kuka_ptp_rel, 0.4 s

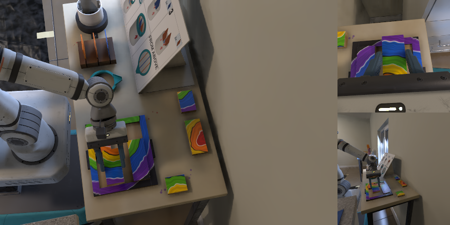R joints 6 -15 134 131 -60 102, 355 -178 65, 9 -66 -74, -99 -13 -1, 48. Torso joints 211. Camera 446 -528 1138, 7 42 -90, 100 -8 4

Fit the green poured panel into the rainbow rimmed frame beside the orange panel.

PTP_REL {A1 -0.23, A2 -1.75, A3 2.96, A4 -0.50, A5 0.65, A6 1.22}
GRIP(38.1)
